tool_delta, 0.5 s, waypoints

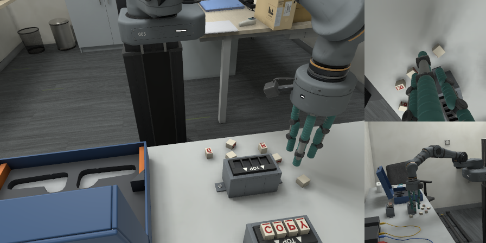R 249 423 416, 0 100 0, 48 0 -87, 38. Camera 490, -3 61 79, 100 5 0

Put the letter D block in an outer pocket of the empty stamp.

R491517532499500499500
